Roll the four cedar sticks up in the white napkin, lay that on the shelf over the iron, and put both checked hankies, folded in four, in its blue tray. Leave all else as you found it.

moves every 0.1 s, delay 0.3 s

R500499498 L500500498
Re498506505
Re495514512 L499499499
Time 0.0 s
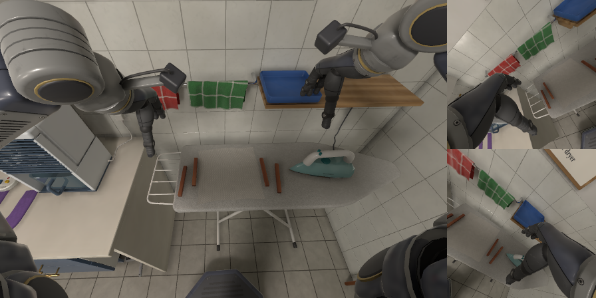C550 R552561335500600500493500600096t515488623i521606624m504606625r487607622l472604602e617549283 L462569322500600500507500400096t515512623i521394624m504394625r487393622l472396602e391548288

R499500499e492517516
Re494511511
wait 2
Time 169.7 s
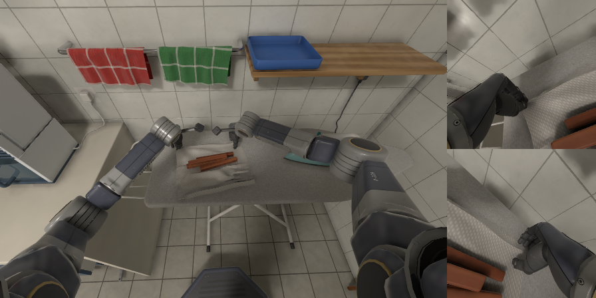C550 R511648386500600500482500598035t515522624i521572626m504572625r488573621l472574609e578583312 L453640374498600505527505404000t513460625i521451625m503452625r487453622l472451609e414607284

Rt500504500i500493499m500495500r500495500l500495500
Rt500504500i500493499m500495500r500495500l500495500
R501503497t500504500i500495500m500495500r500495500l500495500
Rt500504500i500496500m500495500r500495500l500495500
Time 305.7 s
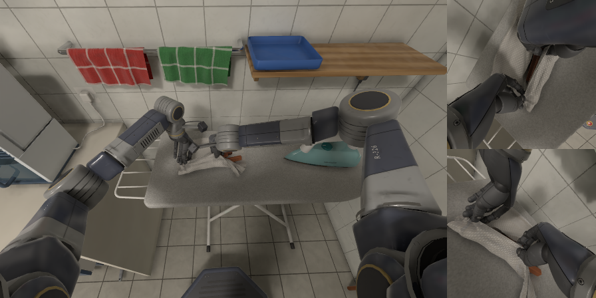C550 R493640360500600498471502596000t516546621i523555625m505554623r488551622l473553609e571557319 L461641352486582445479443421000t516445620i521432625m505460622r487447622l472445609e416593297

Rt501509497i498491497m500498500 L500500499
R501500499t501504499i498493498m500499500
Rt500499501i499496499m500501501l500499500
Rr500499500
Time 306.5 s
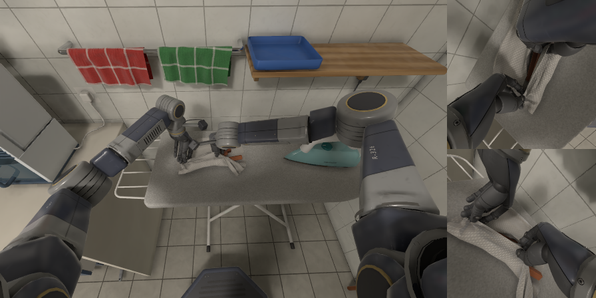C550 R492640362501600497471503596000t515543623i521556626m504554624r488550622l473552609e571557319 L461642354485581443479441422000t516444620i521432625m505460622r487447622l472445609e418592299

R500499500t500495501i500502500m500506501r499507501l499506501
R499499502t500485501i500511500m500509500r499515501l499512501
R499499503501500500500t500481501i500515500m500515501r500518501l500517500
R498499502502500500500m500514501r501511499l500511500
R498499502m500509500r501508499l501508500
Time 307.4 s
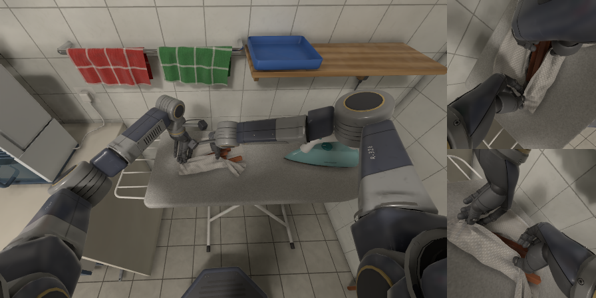C550 R492640364501600499472501596031t515524624i521570625m504570625r488568622l472569610e569557319 L461642354485581443480441422000t516444620i521432625m505460622r487447622l472445609e418592299

R499499505501501500500
R500500506
R500500505
R500499503500501500500
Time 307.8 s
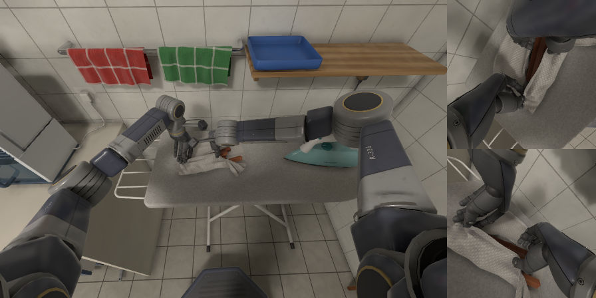C550 R491640366500600500472500596033t515523624i521571625m504571625r488571622l472573610e569558320 L461642354485581443480441422000t516444620i521432625m505460622r487447622l472445609e418592299

R500498502
R501497500500502500500
R503494498500503500500 L500499499500499500500
R504491496500504500500 L500499499500498500500
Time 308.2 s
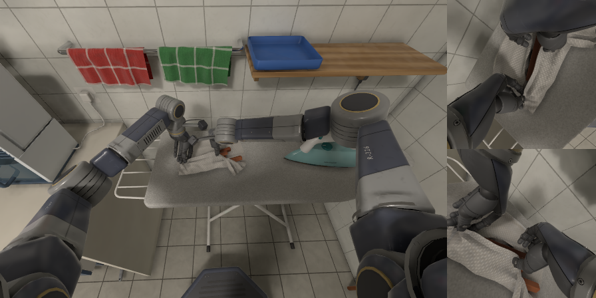C550 R491640369500600500473500596033t515523624i521571625m504571625r488571622l472573610e568558320 L461642354485581443480441422000t516444620i521432625m505460622r487447622l472445609e418592299

R506490495500504500500 L500499499500496500500
R506491495500504500500 L500500499500495500500
R507492495500504500500 L500500499500496500500
R508494494500506500500 L500499499500496500500
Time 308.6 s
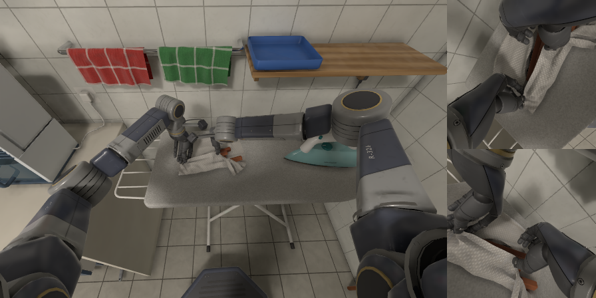C550 R492638369500600500477500597033t515523624i521571625m504571625r488571622l472573610e568557320 L461642354486581443481441422000t516444620i521432625m505460622r487447622l472445609e418592299

R509496493500508500500 L500499499500496500500
R510497490500508500500 L500499499500496500500
R512497489500507500500 L499499499501496500500
R513498489500507500500 L499499499501496500500e498498501
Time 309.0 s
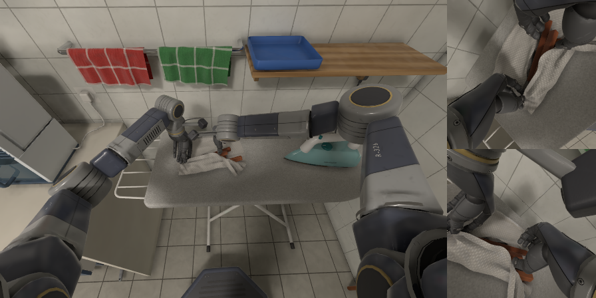C550 R495635367500600500485500599033t515523624i521571625m504571625r488571622l472573610e570554319 L461642354490581442486441421000t516444620i521432625m505460622r487447622l472445609e418592298

R512498489500508500500 L500500498500496500500
R510498489500508500500 L500499499500495500500
R509499489500508500500 L500499499500495500500
R508500490500508499500e501504500 L500500499500496500500
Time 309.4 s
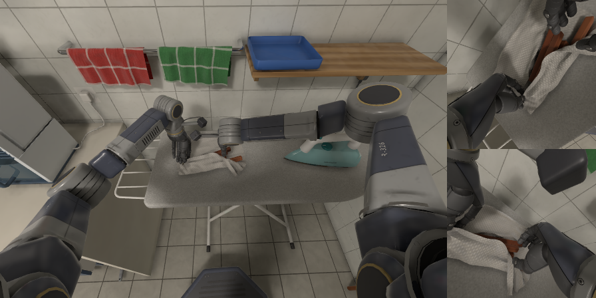C550 R500634363500600500496500600033t515523624i521571625m504571625r488571622l472573610e573553318 L460641354494581442491441419000t516444620i521432625m505460622r487447622l472445609e417592298

R507500490500508499500 L500500499500496500500
R506501490500508500500 L499499499500496500500
R505502490500507500500 L499499499500496500500
R504503490500507500500 L500499499500496500500
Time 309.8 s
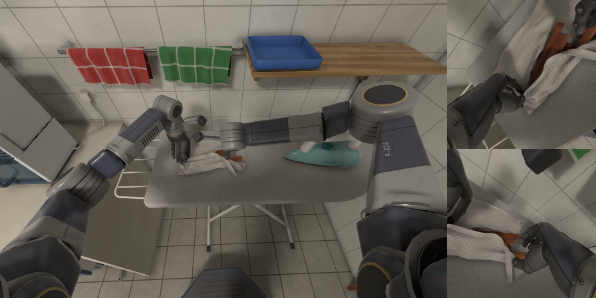C550 R505633359500600500509500600033t515523624i521571625m504571625r488571622l472573610e575553318 L461641354498581441497441419000t516444620i521432625m505460622r487447622l472445609e417592298

R504503490500508500500 L500499499500496500500
R504504491500508500500 L500500499500496500500
R503503492500507500500 L500500499500496500500
R502501495
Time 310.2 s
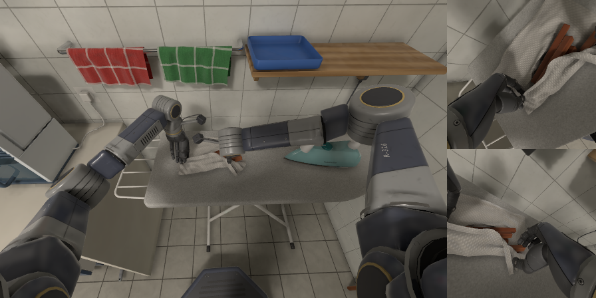C550 R507634355500600501521500598033t515523624i521571625m504571625r488571622l472573610e574554318 L460641354502581441502441419000t516444620i521432625m505460622r487447622l472445609e417593298

L500499498
R500500499
hold
hold
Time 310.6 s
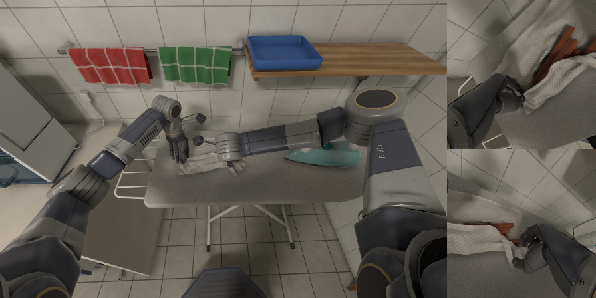C550 R508635352500600501530499595033t515523624i521571625m504571625r488571622l472573610e573556319 L461641354505581441506441419000t516444620i521432625m505460622r487447622l472445609e417593297

L500496496
L500493493
L500492491
L501492489
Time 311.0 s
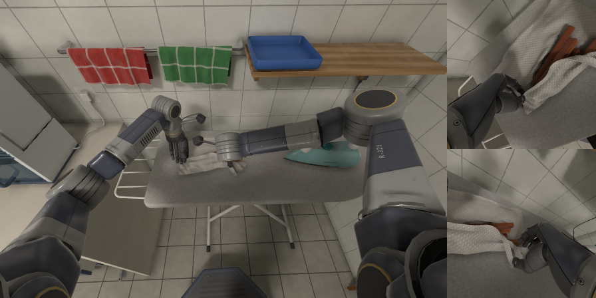C550 R508636352500600500530500595033t515523624i521571625m504571625r488571622l472573610e573556319 L461641354505581441506441419000t516444620i521432625m505460622r487447622l472445609e417593297

L501493488
L500495488499500500500
L500497487497500500500
L500499486497500500500
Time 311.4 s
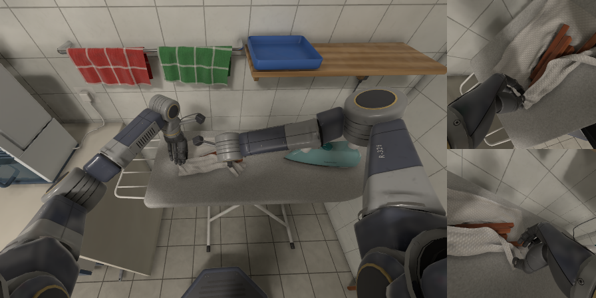C550 R508636352500600500530500595033t515523624i521571625m504571625r488571622l472573610e573556319 L461638350505581442506441419000t516444620i521432625m505460622r487447622l472445609e415594296

L500499486497500500500
L500499487497500500500e497500498
L501499488497500500500e497500498
L500499489498500500500e498501498
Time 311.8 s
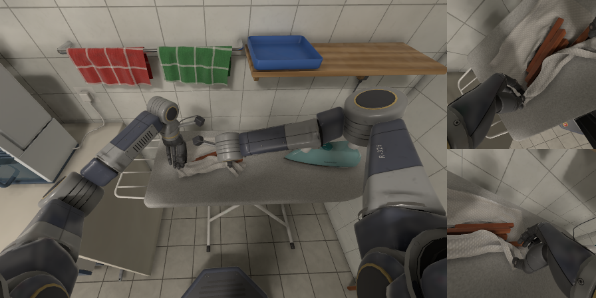C550 R508636352500600500530500595033t515523624i521571625m504571625r488571622l472573610e573556319 L461637345505579439506439421000t516444620i521432625m505460622r487447622l472445609e413595294

hold
hold
hold
hold
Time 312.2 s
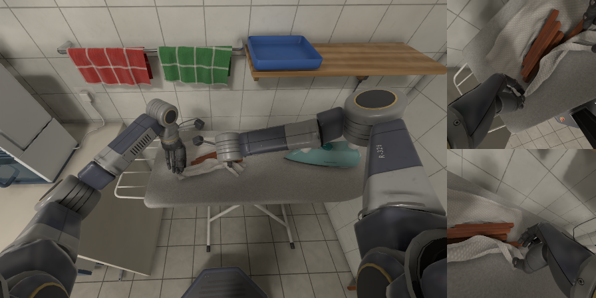C550 R508636352500600500530500595033t515523624i521571625m504571625r488571622l472573610e573556319 L461637340505577436506436424000t516444620i521432625m505460622r487447622l472445609e412596292

R507500502497495500500
R514500504495490500500
R517499506495489501500
R516499506495489501500
R514499505495488501500
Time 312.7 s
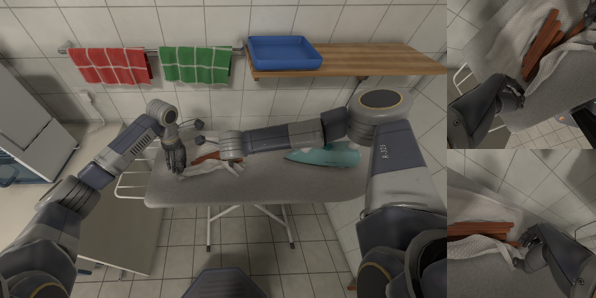C550 R510636353500600497525503597033t515523624i521571625m504571625r488571622l472573610e575555318 L461637340505577436506436424000t516444620i521432625m505460622r487447622l472445609e412596292

R513499505495488500500
R512500505495489500500
R511500504495489501500
R511500504495488501500
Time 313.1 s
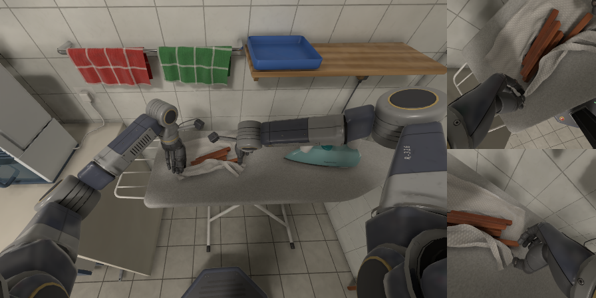C550 R517636355500599489507511599033t515523624i521571625m504571625r488571622l472573610e584552314 L461637340505577436506436424000t516444620i521432625m505460622r487447622l472445609e412596292

R511500504495488500500
R510502504495490500500
R509505504495491499500
R508508503495492499500
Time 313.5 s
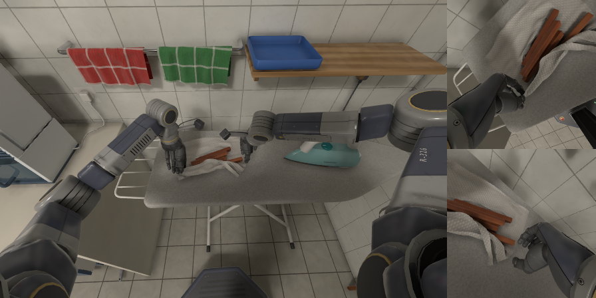C550 R522636357502598481489519598033t515523624i521571625m504571625r488571622l472573610e590551311 L461637340505577436506436424000t516444620i521432625m505460622r487447622l472445609e412596292

R508509503496492499500
R507510502496492499500
R504510501496492499500
R501509500498495499500
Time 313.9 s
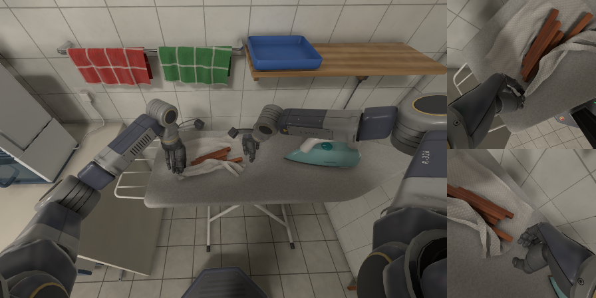C550 R526639359506596474476526593033t515523624i521571625m504571625r488571622l472573610e592553310 L461637340505577436506436424000t516444620i521432625m505460622r487447622l472445609e412596292

R498508498
R497507497
R496505498
R496502498
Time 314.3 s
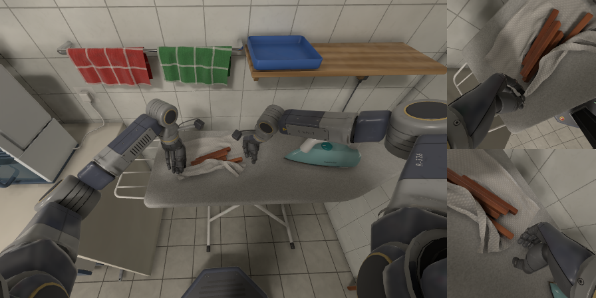C550 R527643360510595471468531590033t515523624i521571625m504571625r488571622l472573610e592556310 L461637340505577436506436424000t516444620i521432625m505460622r487447622l472445609e412596292

R496500497
R495499497
R495499497
R494499497
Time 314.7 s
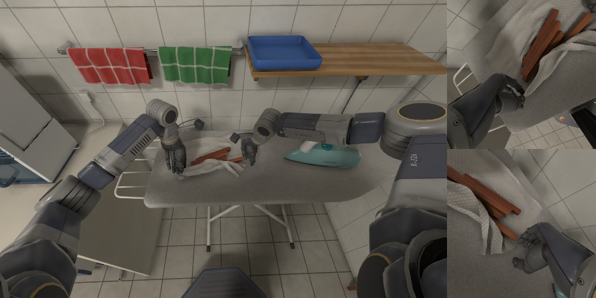C550 R526645359510595471468531590033t515523624i521571625m504571625r488571622l472573610e591557311 L461637340505577436506436424000t516444620i521432625m505460622r487447622l472445609e412596292

R494500497
R493500497
R493499496
R493499496
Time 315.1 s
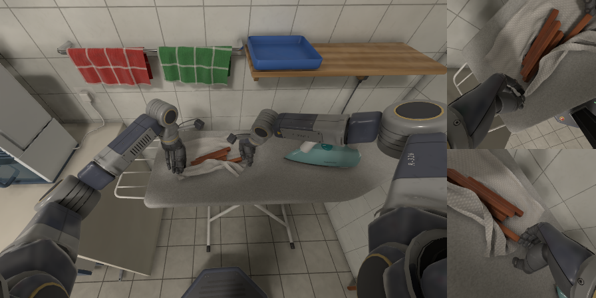C550 R523645358510595471468531590033t515523624i521571625m504571625r488571622l472573610e589557312 L461637340505577436506436424000t516444620i521432625m505460622r487447622l472445609e412596292

R492499496
R491500496
R491500496
R491499495
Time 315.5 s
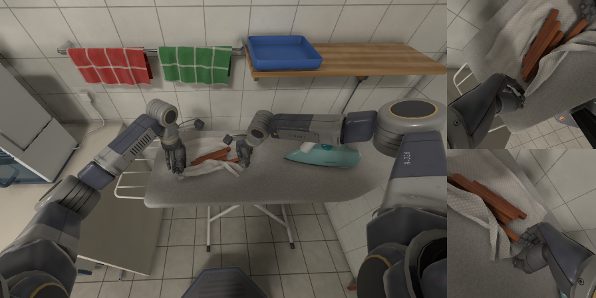C550 R520645357510595471468531590033t515523624i521571625m504571625r488571622l472573610e588557313 L461637340505577436506436424000t516444620i521432625m505460622r487447622l472445609e412596292

R490499495
hold
hold
R500499499
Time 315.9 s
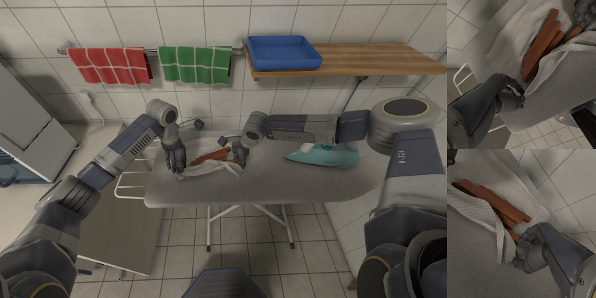C550 R516645356510595471468531590033t515523624i521571625m504571625r488571622l472573610e585557314 L461637340505577436506436424000t516444620i521432625m505460622r487447622l472445609e412596292

hold
R500498499
R502493499502502501500 L500500503
R504488499503505501500 L500500508501500500500
R504486499504505501500 L501499510502500500500
R502487498504505501500 L501499510
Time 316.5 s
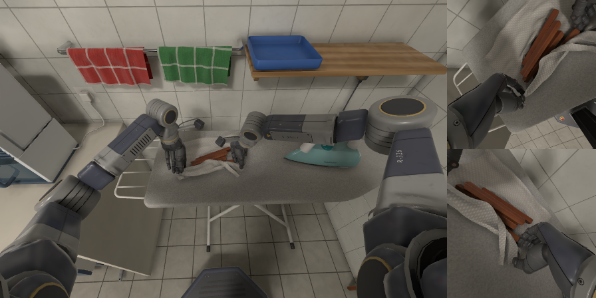C550 R515645355510595471468531590033t515523624i521571625m504571625r488571622l472573610e584557314 L461637340505577436506436424000t516444620i521432625m505460622r487447622l472445609e412596292

R501489498503505501500 L500500509501500500500
R500490499503506501500 L500501508501500500500
R499491498505508501500 L500501509502500500500
R497492497506509500500 L500501509
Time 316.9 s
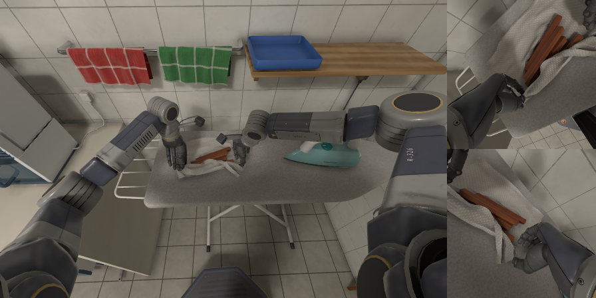C550 R516640355507597476475525593033t515523624i521571625m504571625r488571622l472573610e587553313 L461637344505578437506437423000t516444620i521432625m505460622r487447622l472445609e413595294

R494493495505509500500e494499503 L499501508
R491493493505510500500e493501504 L499503508501500500500
R490494493506510500500 L500504509
R489495493506510500500 L500504508501500500500
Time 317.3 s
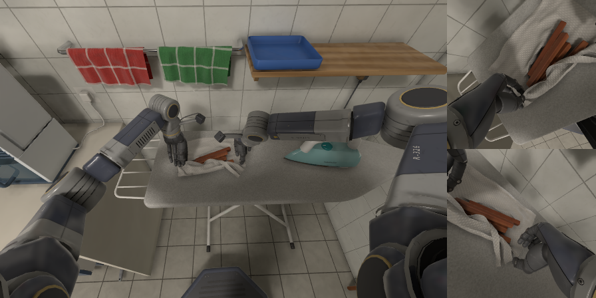C550 R516636355503598482485518597033t515523624i521571625m504571625r488571622l472573610e587550313 L461638349505579438506438422000t516444620i521432625m505460622r487447622l472445609e415593296

R490497493505510500500 L500504506
R490498493505510500500 L500503504502500500500
R490499494505510500500
R491500494505509499500
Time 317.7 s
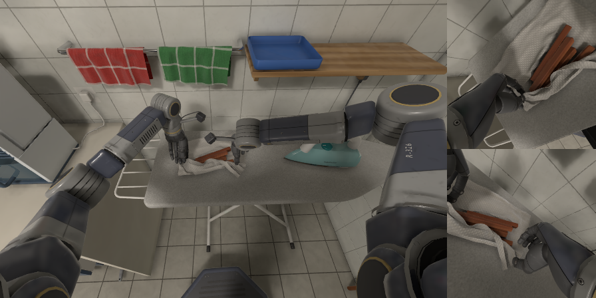C550 R511634353500600490501510600033t515523624i521571625m504571625r488571622l472573610e583551315 L461640353505579439506439421000t516444620i521432625m505460622r487447622l472445609e417592298

R491501495504509498500 L500499499
R491501495504509499500
R491501495504509499500
R491502495504509499500
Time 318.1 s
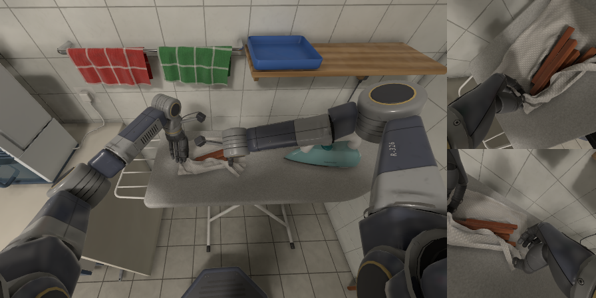C550 R507633351500600498516502599033t515523624i521571625m504571625r488571622l472573610e576552318 L461641354505580440506440420000t516444620i521432625m505460622r487447622l472445609e417592298

R491503495505508498500
R491503495505508498500
R491504496504509499500
R492505496504509499500
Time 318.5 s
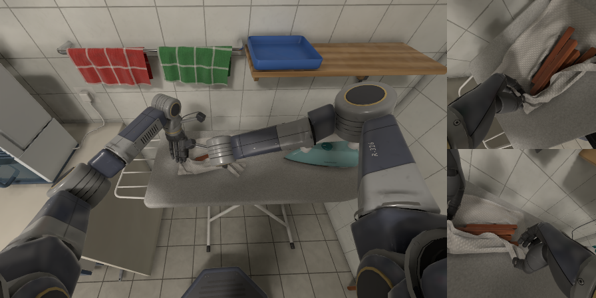C550 R503634349502600504530496595033t515523624i521571625m504571625r488571622l472573610e567554320 L461640355505580440506440420000t516444620i521432625m505460622r487447622l472445609e417592298

R495503497
R499501498
R501500499500500500500
hold
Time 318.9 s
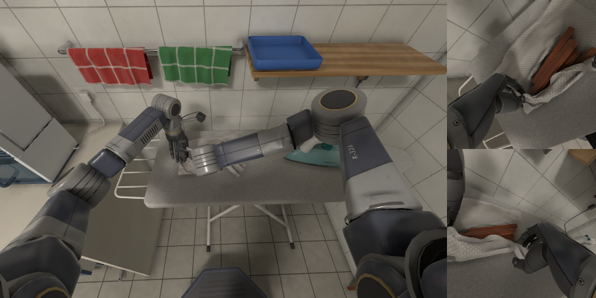C550 R499636348505599511542488590033t515523624i521571625m504571625r488571622l472573610e557558321 L461640355505580440506440420000t516444620i521432625m505460622r487447622l472445609e418592298

hold
hold
Rt500506500i500510500m500508500r500510501l503504500
Ri499512501m500512502r501512501l502511499
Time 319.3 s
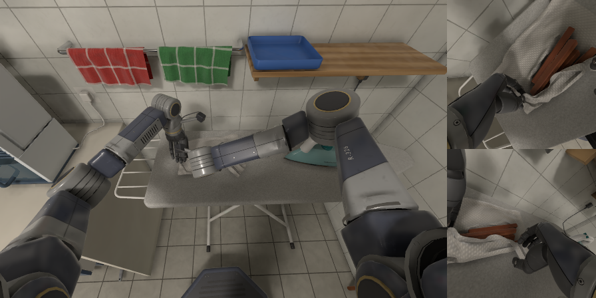C550 R499637348505599511543488590033t515523624i521571625m504571625r488571622l472573610e556558321 L461640355505580440506440420000t516444620i521432625m505460622r487447622l472445609e417592298

Ri500512501m500512502r501512501l502511499
Ri501512500m500512501r499512500l499510498
Ri502512499m500512501r498512500l497510498
Ri501512499m500512500r498512499l497510498
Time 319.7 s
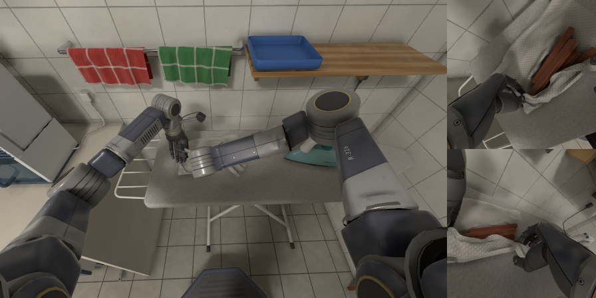C550 R499637348505599511543488590038t515528624i521581626m504580627r488581623l474580609e556558321 L461640355505580440506440420000t516444620i521432625m505460622r487447622l472445609e418592298

Ri501512498m500512499r499512498l497510497
Ri501512497m500513499r499512498l498510496
Ri501512497m500512498r499512497l498509496
Ri501512496m500512497r499512496l497509495
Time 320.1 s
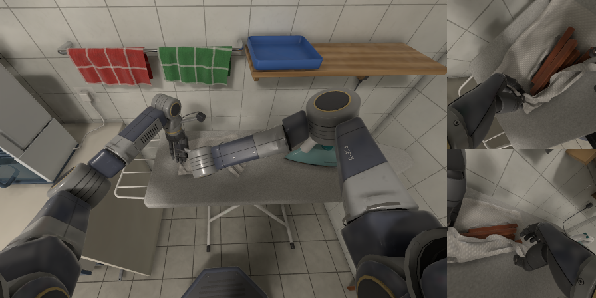C550 R499637348505599511543488590052t515529624i522596626m504595628r486596622l471594607e556558321 L461640355505580440506440420000t516444620i521432625m505460622r487447622l472445609e418592298

Ri501512495m500512497r499512496l497508495
Ri501511495m500512496r499512495l498507495
R500500499i501511494m500512496r499511495l498508494
R500506499i501510494m500512495r499511494l498507494 L500498496
